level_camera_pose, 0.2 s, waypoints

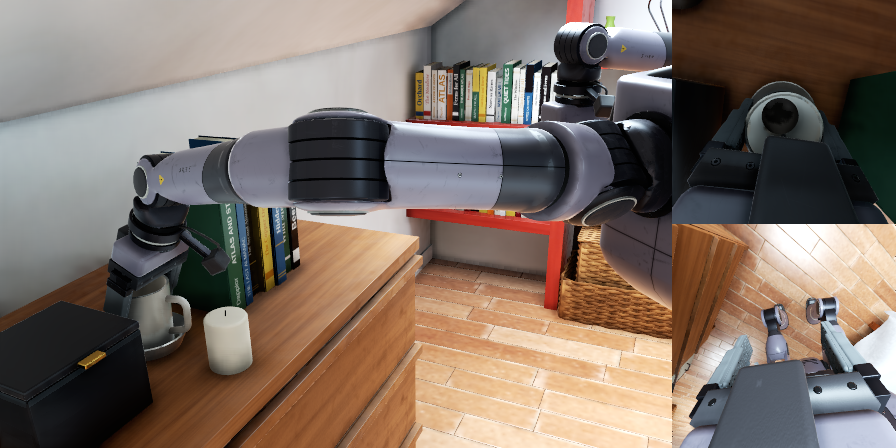R 363 310 978, 0 100 0, 96 0 29, 94. L -287 396 761, -36 91 20, 46 -1 89, 79. Camera 455, -2 35 93, 100 5 0
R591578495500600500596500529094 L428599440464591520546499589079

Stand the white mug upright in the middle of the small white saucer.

L429600440464591520546499589094
